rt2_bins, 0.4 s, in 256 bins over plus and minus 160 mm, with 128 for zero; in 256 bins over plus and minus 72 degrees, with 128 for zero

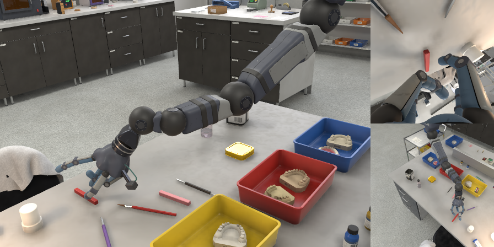R 619 -314 42, 45 -46 -77, 54 -55 64, 54, tips 0 28 101, 28 0 146, 0 98 141, -28 0 146. Camera 1025 466 600, -64 -64 -41, -69 72 -5

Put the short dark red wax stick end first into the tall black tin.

0 128 125 108 128 128 128 163 128 128 128 128 128 128 128 128 128 128 128 128
